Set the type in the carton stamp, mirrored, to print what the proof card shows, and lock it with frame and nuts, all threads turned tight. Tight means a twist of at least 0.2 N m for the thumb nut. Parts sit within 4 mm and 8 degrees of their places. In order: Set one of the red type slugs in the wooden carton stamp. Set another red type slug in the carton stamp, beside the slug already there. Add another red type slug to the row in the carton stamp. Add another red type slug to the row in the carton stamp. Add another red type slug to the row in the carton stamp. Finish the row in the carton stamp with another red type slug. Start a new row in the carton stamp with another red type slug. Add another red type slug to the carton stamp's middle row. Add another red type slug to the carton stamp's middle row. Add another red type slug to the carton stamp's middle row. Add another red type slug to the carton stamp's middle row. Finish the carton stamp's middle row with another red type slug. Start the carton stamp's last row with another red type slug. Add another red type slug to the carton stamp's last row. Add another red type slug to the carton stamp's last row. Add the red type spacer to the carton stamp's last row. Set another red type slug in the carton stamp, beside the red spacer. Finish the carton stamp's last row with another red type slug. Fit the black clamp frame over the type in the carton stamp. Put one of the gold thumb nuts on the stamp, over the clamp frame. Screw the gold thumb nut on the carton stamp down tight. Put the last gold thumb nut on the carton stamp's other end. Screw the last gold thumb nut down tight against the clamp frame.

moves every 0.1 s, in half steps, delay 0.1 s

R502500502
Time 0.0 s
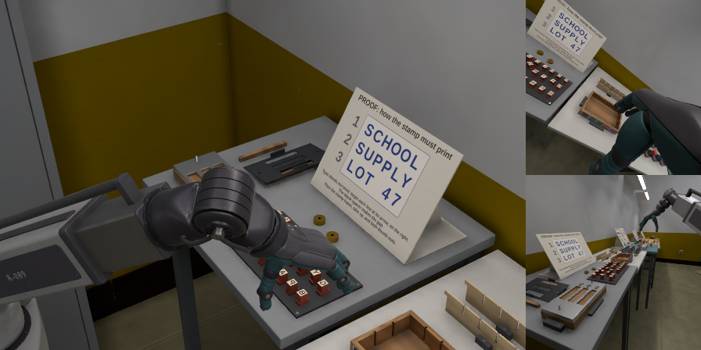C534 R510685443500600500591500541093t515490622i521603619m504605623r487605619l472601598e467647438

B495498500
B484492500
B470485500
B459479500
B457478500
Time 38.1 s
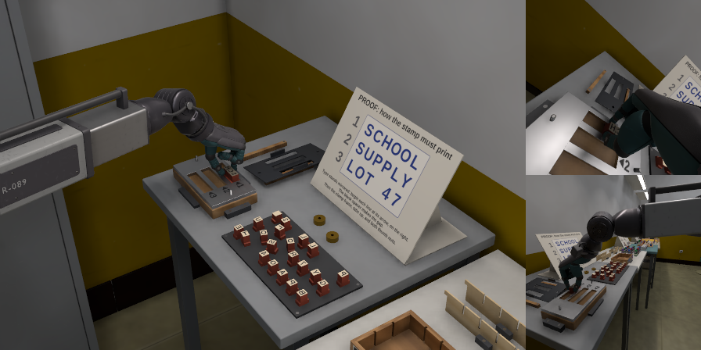C534 R474731592500600500588500548000t515534622i516565623m507532570r492529565l483531557e435678557

R497500495i500501500
R497500495t500497500m500500503r500500503l500500502
Rt500496500i500502500m500499507l500499506
Rm500499507r500500503
Rm500500505r500500503
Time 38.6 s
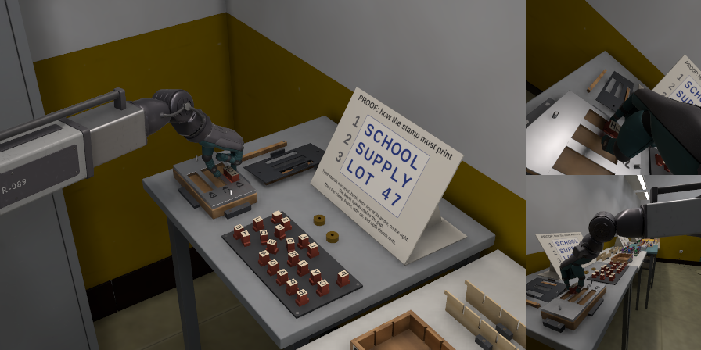C534 R473731591501600500588500548008t515527622i516569623m507532573r492529568l483531559e434678556

Rm500501503r500501503l500500503
R500498498m499504506r499502505
R500492498m499503507r499502505l499502505
R502484500l500502505
R502474500m500501503r500500503l500502506
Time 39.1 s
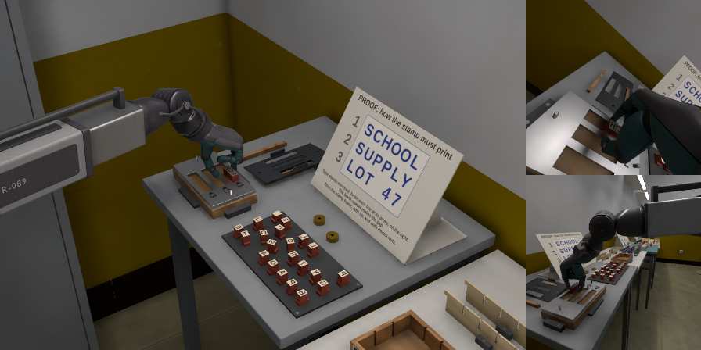C534 R473730591500600500588500548012t515525622i516570623m506535583r491531575l482531565e434677556

R503472496m500501503r500500502l500501502
R507478481500498502500l500501502
R516488462t500502500i499503500m500501502l500500502
R526496435i499500500l500500502
R533500412500498500500t500502500
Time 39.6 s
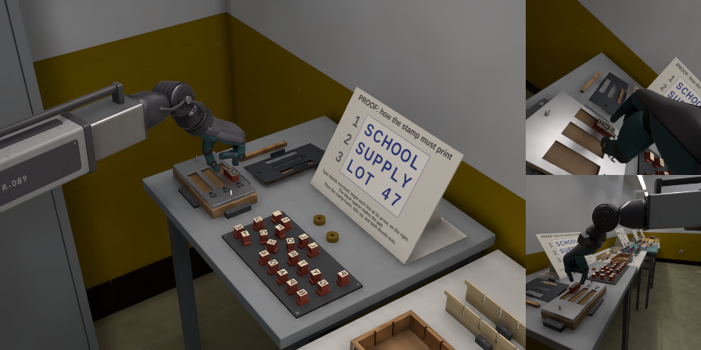C534 R475725586500600500587500548013t515526622i515571623m506536587r491531578l482532570e435672552

R535500400
R537500400i500499500
R537500400500498500500i500498500
R537500400
R537500400
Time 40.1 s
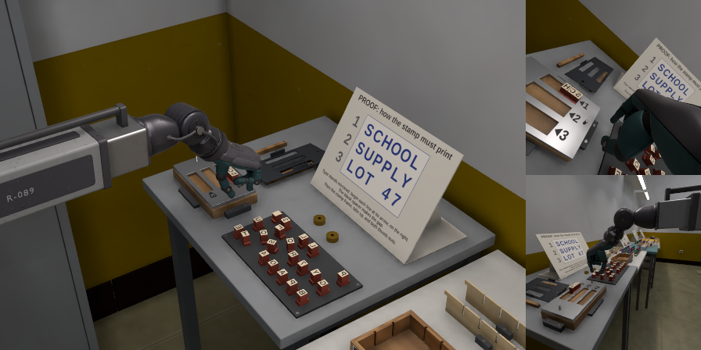C534 R483725560500600500587500550010t515527622i515569623m506536587r491531578l482532570e441672531

R537500400498498500500t500502499i500501500
R537500400t501507498i501496499m500499498r500500498l501500499
R537500400500498500500t500500501i500500501m500500499r500500499l500500501
R537500400500498500500t500501500
R535502402t500505499i500496500m500499498r500499498l501500499
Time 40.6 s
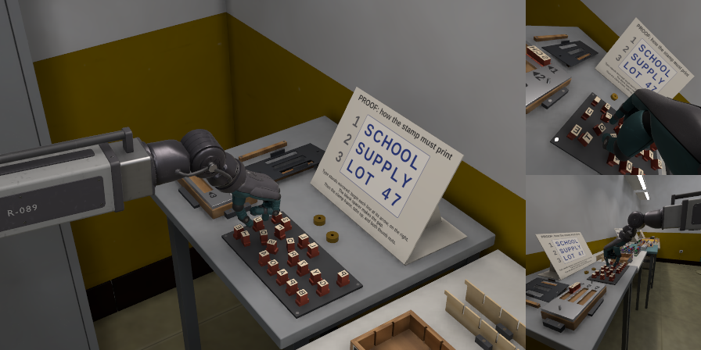C534 R492725534500600500586500552007t515530622i515567623m506536586r491531577l482532570e447672509

R531510416t500498500i499500500m500500501r500500501l501501501
R526520433i500501500r500500501
R519526456498498500500i500502500
R510526475l500500501
R503516490
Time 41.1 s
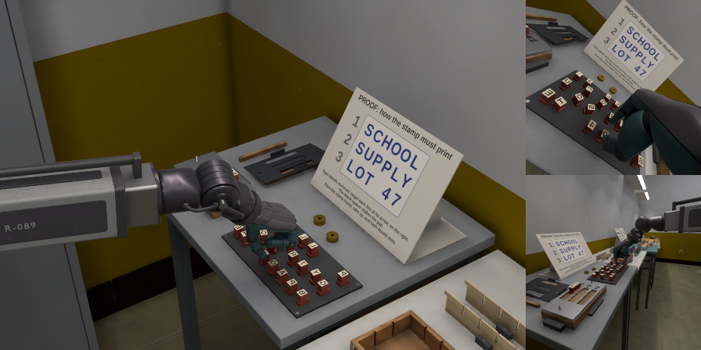C534 R498729517500600500585500553008t515528622i515567623m506536587r491531579l482532570e453675493

R502506498r500500499
hold
hold
R502516502500502500500
R502530502
R502528502502502500500
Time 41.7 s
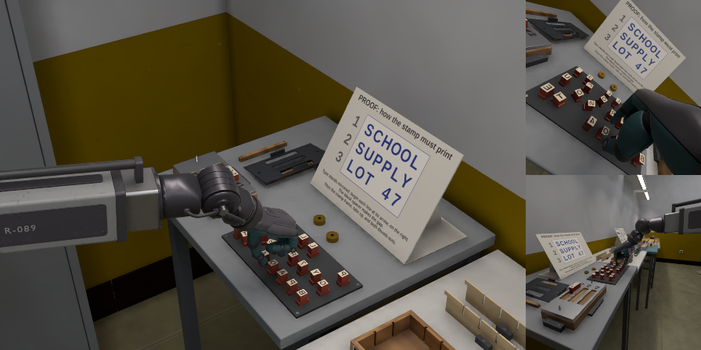C534 R499731516500600500585500552009t515528622i515567623m506536587r491531578l482532571e453677492

R502516500
R500508500
R502506500t500501500i500502500
R502504500t500505500i500498500
Ri501495499
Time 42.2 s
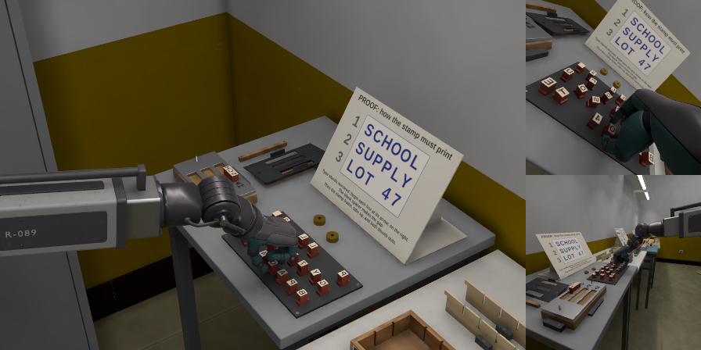C534 R499736517500600500586500552009t515528622i515567623m506536587r491531578l482532571e453681492

Rt500504500i501492499
Rt500504500i500499500
Rt500504500i500498500
Rt500502499i499504500
Rt500506497i500497499m500499497r500499497l501500498
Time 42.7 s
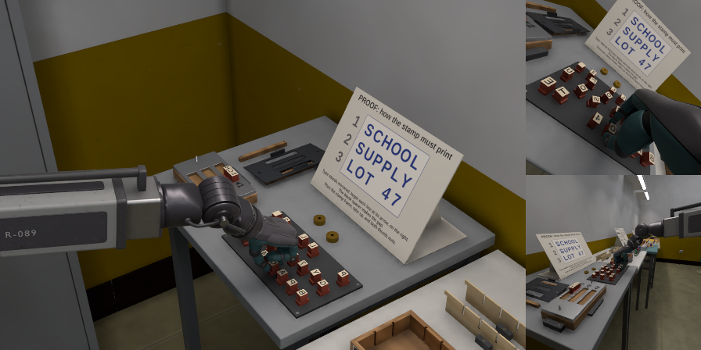C534 R499736517500600500586500552001t515534622i516563622m506536587r491531578l482532571e453681492

Rt501511495i501490497m500498496r500499496l502499496
Rt501512495i502488497m500498496r500499496
Rm500498496r500499496l502499496
Rm500498496r500499496l502499496
Rt501510497m500499496r500499496l501499496
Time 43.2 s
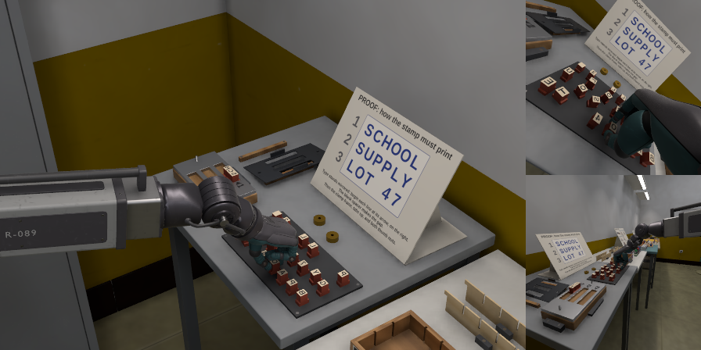C534 R499736517500600500586500552000t515537620i516563622m506534582r492530575l483531566e453681492

R502488498m500499496r500499496l501499496
R500472500m500499496r500499496
R499460508m500499496r500499496l501500497
R497456518m500499496r500499496
R492468539m500499496r500499496
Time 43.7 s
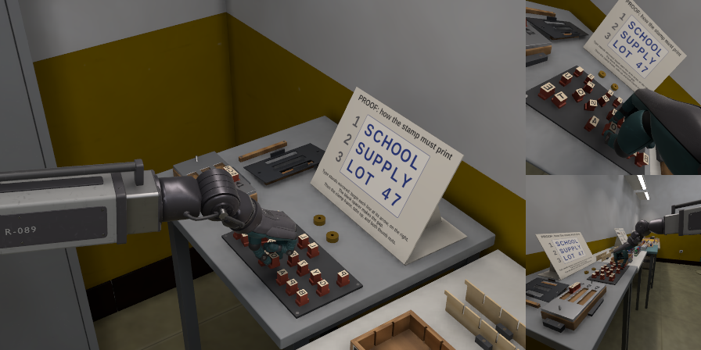C534 R498731517500600500586500551000t515537621i516563622m507532576r492529569l484530560e453677492

R485484558m500500496r500500496l500501499
R480496582
R476500596
R473500601m500501498r500500497l500501500
R471500599
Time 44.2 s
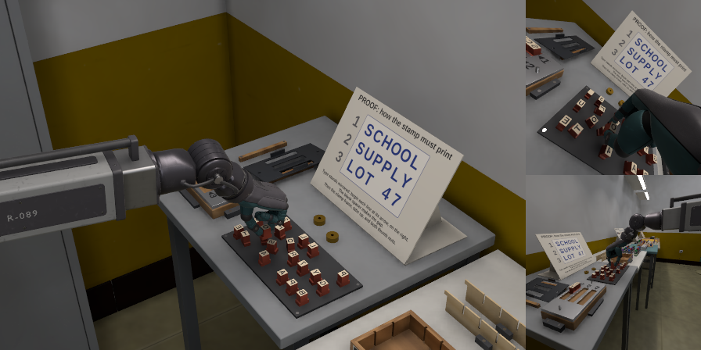C534 R494726534500600500586500551000t515537621i516563622m507532571r492528566l483531557e450674506

R471500599
R469498599
R467488598500498500500
R468476596
R466474594
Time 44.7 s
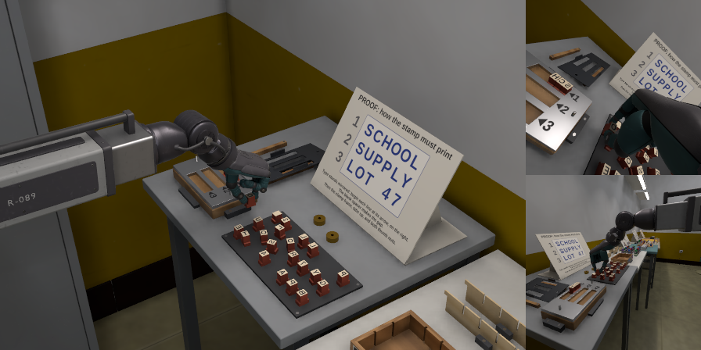C534 R485725563500600499585500552000t515537621i516563622m507533570r492528564l483531557e443672533

R464482594
R464490594
R464496592
R466500580
R472500565
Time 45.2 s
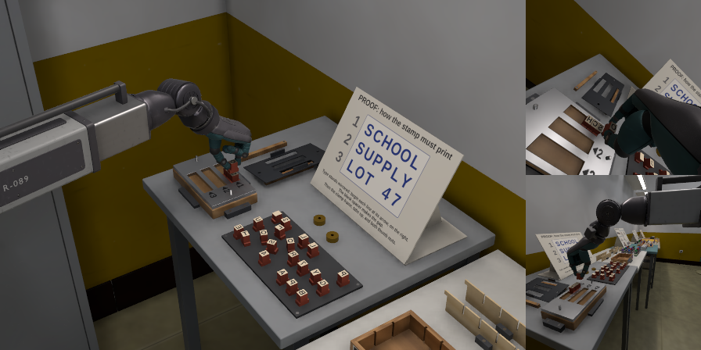C534 R476721585500600499585500552000t515537621i516563622m507533570r492528564l483531557e437670550

R482504542
R491510523t502510496r500501498
R499522510
R502530502
R502524498
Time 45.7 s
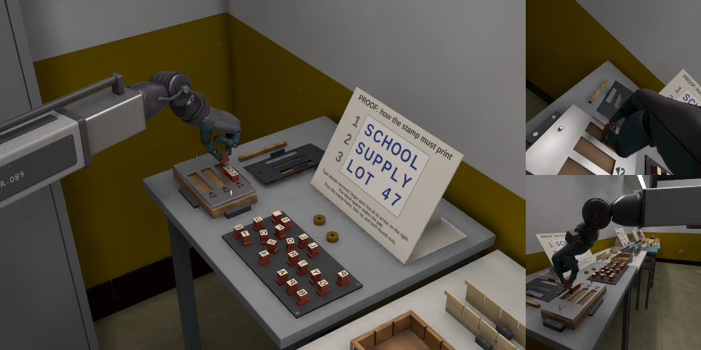C534 R472724596500600500585500552000t516537621i516563622m507533570r492529564l483531557e434672559

hold
hold
hold
hold
R499506494508496489500
R498510488513494478500
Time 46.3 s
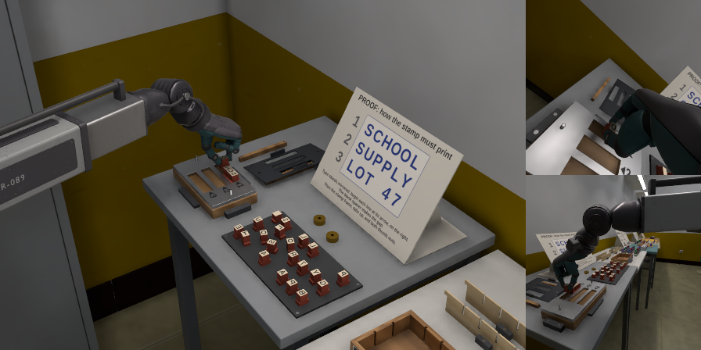C534 R472727596500600500585500552000t516537621i516563622m507533570r492529564l483531557e434674559

R496512487514496474500
R495510491513498478500
R493508495
R495504495
R502504498495500509500
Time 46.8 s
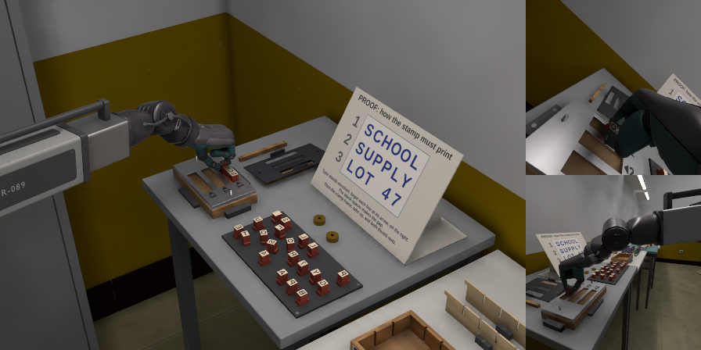C534 R471729594518598510582480554000t516537621i516563622m507533570r492529564l483531557e426682552

R508506501487500518500
R512508504484500524500t501508497i502487497
R510510503486500524500
R506508501491500517500
hold
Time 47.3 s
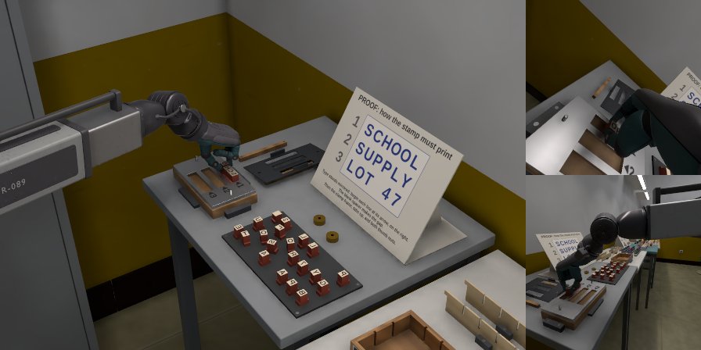C534 R471731595503600502584496555000t516538620i516564622m507533570r492529564l483531557e433678557

R502498498
hold
Rt501506498i501490498
R500498498t500502499i500497499r500500499l501500500
Rt500500499i500501500r500499500l499500500
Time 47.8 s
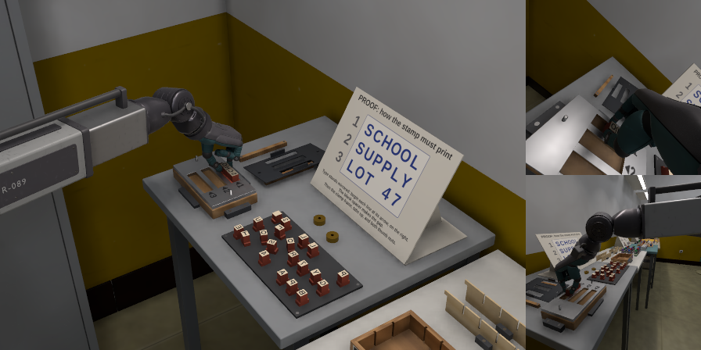C534 R472731595500600500584500555000t516538621i516564622m507533570r492529564l483531557e434678558

Rt500499500r499500500l500500501
Ri500501500r500501500l500500501
Rt500499500i500501500r500501500l501500500
Rt500497500i500503500
R501498496i500503500
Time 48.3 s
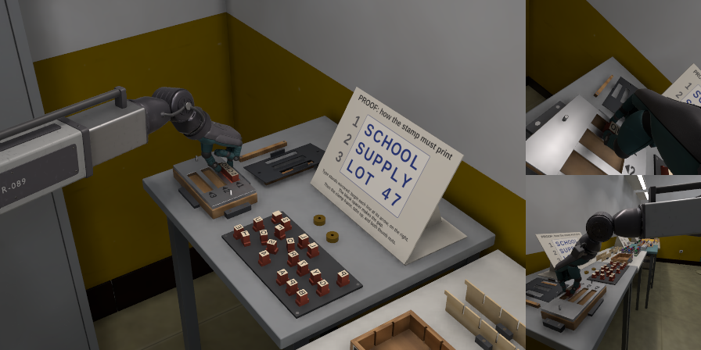C534 R471731595500600500584500555000t516536621i516566622m507533570r493529564l483531557e434678557

R499498496t500495500i500503500m500500503r500500503l500500503
R499500496t499493501i499503500m500501510r499501505l500500504
Rt499493501m500501507r499501506l500500506
Ri499501500m500502510l500501509
Ri500499500m500502507r500501503l500500505
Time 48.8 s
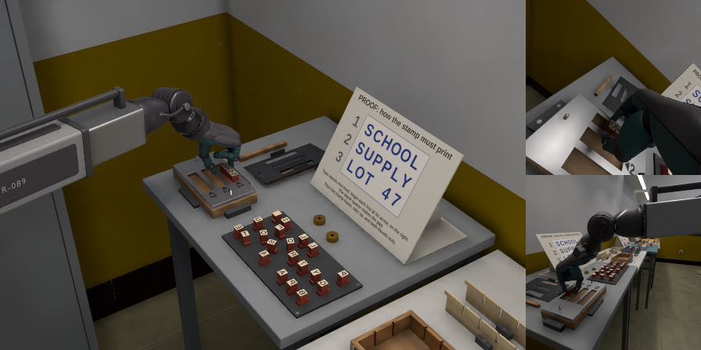C534 R471731594500600500584500555009t515528621i515571623m507533577r492530569l482531560e433678557

Rm499502507r500501503
Rt500499500r500501503l500501502
R502498498m500501503r499501503l500501502
R502492498l500501502
R502484498r500500502l500501502
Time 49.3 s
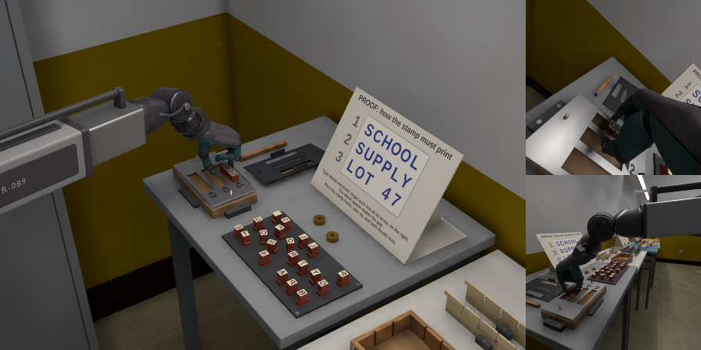C534 R471731594500600500584500555012t515526622i515570623m506536586r492531575l482532566e433677557

R500476500l500501502
R503472496498502500500
R511478483498514500500r500500501l500500503
R523488465500532500500t500501500i500503500
R538496437500556502500t500502500i500500501
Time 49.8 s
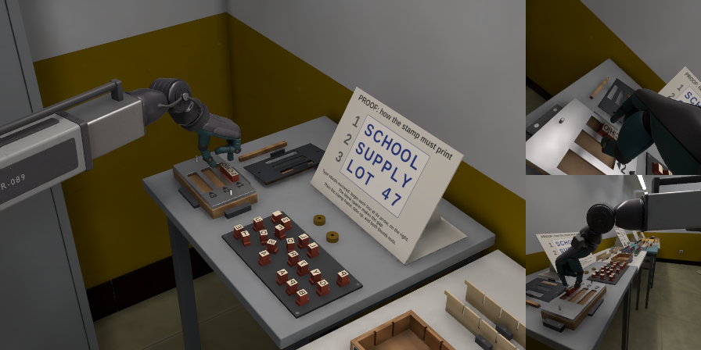C534 R472725593501600499586500552012t515525622i515570623m507536587r492532577l482533569e433673557

R551500416500576500500
R556500407500588500500i500498500
R559500403500590500500t500501500i500497500l501500500
R561500404498590500500t501506499i501492499m500500498r500499498l501500499
R559502403498590500500t500500501i500499500m499500500r500499500l501500500
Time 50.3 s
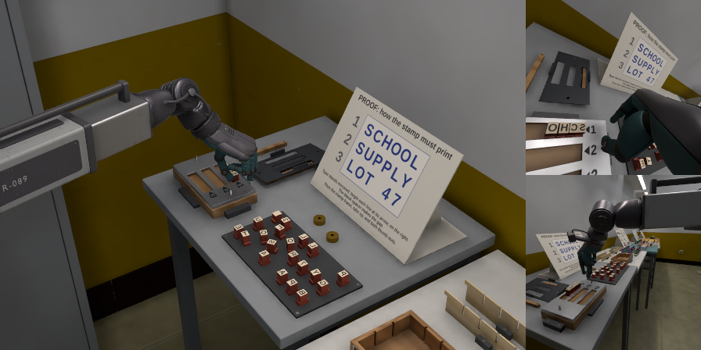C534 R485724570500600501598501481010t515528622i515569623m507536587r492532578l482532570e441672553

R559502403498590500500t500504499i500495499m500500499r500499499l501500499
R559500403498590502500t499497500i499502500m500500501r500500501l500500501
R558500405498590502500t500498500
R558502407498588502500
R550510418496576501500
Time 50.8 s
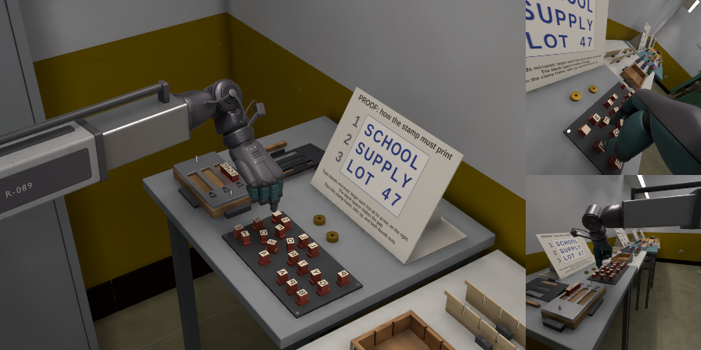C534 R498725548500600502561501420007t515529621i515566623m506536587r492531578l482532570e459672551

R540520433496560501500i500501500r500500499
R527526455498540500500
R516528474500524500500
R508518489
hold
